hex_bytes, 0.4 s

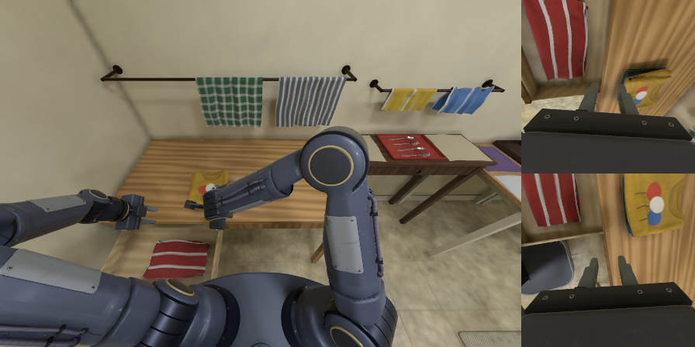R -151 604 317, -16 92 35, 6 -34 94, 34. L -410 606 315, 20 92 35, -8 -34 94, 34. Base. Head 0 49. Camera 1597, 0 75 66, 100 0 0

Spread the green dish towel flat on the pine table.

7FA816811806804803B0D7FD816812806805801B0BC9958B800800800
